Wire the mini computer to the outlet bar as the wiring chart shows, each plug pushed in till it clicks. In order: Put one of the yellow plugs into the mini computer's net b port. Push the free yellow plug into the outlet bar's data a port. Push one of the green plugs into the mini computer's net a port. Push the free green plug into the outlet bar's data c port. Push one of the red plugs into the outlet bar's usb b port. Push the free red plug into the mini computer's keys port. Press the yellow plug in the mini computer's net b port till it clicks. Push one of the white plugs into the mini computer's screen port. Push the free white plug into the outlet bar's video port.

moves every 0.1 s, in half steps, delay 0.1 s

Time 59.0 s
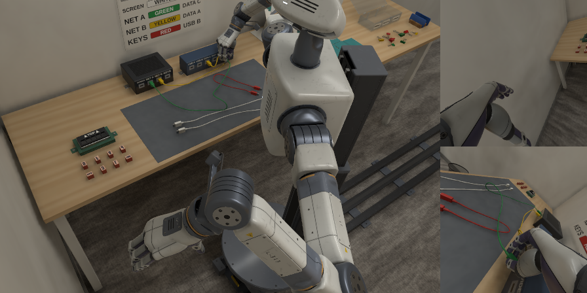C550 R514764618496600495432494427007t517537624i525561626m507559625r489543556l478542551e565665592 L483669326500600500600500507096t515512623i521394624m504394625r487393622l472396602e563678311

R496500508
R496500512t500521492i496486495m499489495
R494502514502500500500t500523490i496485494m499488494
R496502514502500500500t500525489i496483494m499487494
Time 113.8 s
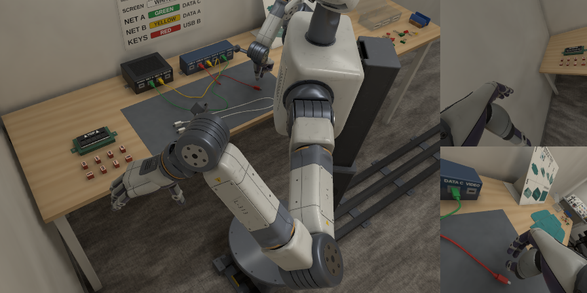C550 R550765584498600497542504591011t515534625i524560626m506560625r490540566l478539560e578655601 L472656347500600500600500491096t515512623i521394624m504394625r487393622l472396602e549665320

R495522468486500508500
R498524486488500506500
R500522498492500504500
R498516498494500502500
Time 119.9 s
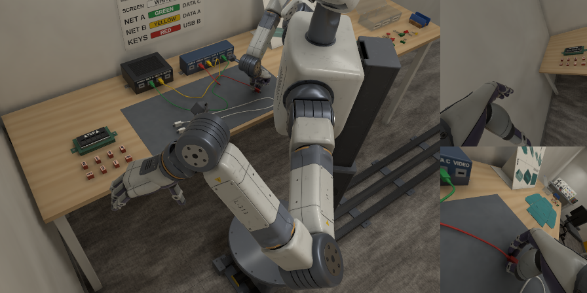C550 R548772575499600500561500579019t515530624i524563625m506564625r490540565l479539559e568669601 L472656347500600500600500491096t515512623i521394624m504394625r487393622l472396602e549665320

R500482498m500499500r500500501
R504470506500502500500t500501500
R510466516500506500500t500503500
R516470524500508500500t500506500i500497500m500497500
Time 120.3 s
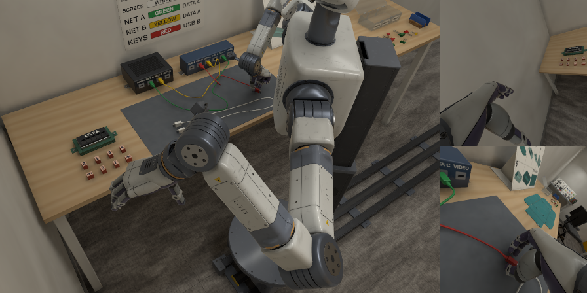C550 R549768576500600500562500579021t515527624i524563625m506563625r490540566l479539559e571664601 L472656347500600500600500491096t515512623i521394624m504394625r487393622l472396602e549665320

R521478532t500506500m500497500
R519488528t501507498i500497499m500496498r500501499
R514496520t500502500i500499500m500499500r500501500
R508500510t501506498i500497499m500497499r500500499
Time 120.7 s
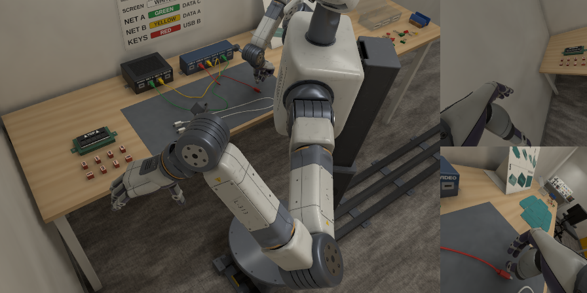C550 R552764581500600500564500577010t515535624i524560625m506559624r490540566l479539559e576658601 L472656347500600500600500491096t515512623i521394624m504394625r487393622l472396602e549665320

Rt501510497i499495499m500495499r500500497l500500497
R500500502t500498500i500501500m500501500r500500501l500500501
Rt499495502i500502501r500500501l500500501
hold
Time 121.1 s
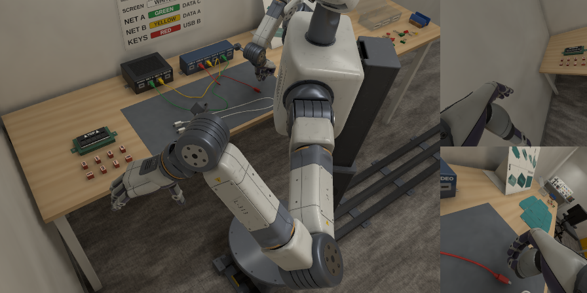C550 R553764582500600500564500577004t516539622i523558624m506558624r490540565l479539559e576657601 L472656347500600500600500491096t515512623i521394624m504394625r487393622l472396602e549665320

R496504488498500502500m500501501
R491510470492500506500
R491518466488502510500
R492524480486502510500
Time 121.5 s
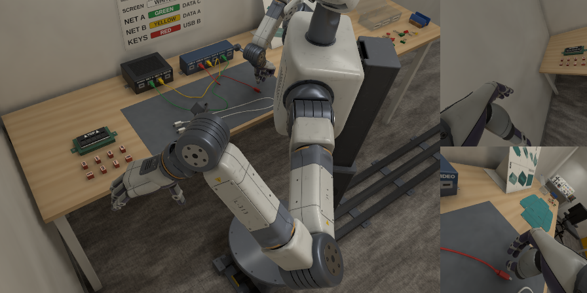C550 R552765578497600497564505577011t515534625i523560625m506560625r490540566l478539560e575659601 L472656347500600500600500491096t515512623i521394624m504394625r487393622l472396602e549665320

R498524494490500508500
R500518500
R498512496494500504500
R492512492488500510500
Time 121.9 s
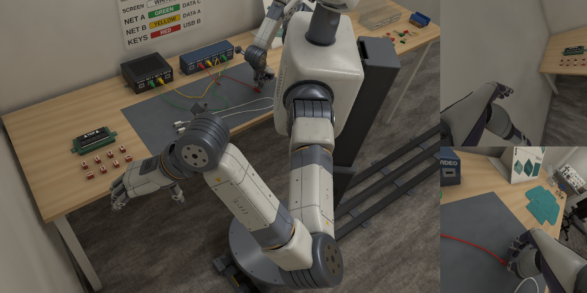C550 R551769576492599491564513576010t515534624i523560625m506560626r490540566l478539560e576659601 L472656347500600500600500491096t515512623i521394624m504394625r487393622l472396602e549665320

R488514488488500510500
R488514488
R488516488504500496500
R488512488516500486500
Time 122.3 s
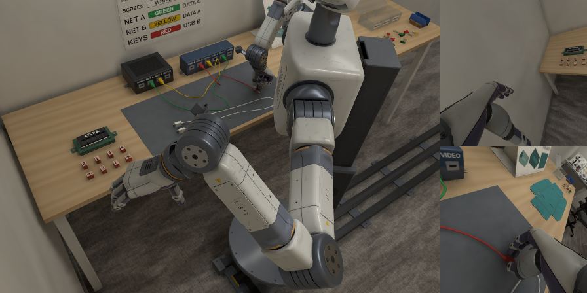C550 R548771573487598484563521575013t515531625i523560625m506560626r490540566l478539560e574660601 L472656347500600500600500491096t515512623i521394624m504394625r487393622l472396602e549666320

R488508490522500482500t501503499
R490506490522500482500t501504499
R492504494516500486500t501504499
Rt501512497i499495499m500494498r500500499l500500499
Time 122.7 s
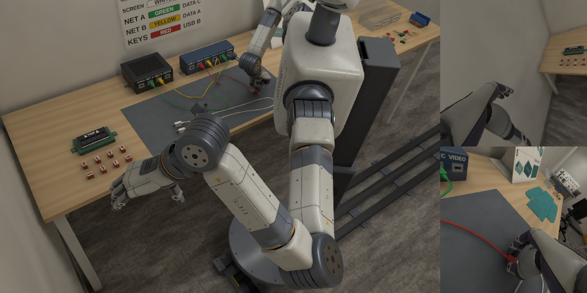C550 R547772572498600499565502576014t515532625i523561626m506561626r490540566l478539560e566671600 L472656347500600500600500491096t515512623i521394624m504394625r487393622l472396602e549665320

Rt502521493i499490496m499489495r500500497l501500497
Rt504528488i498486494m499486493
R500502500t504528489r500500497
Ri498488496r500500497l501500498
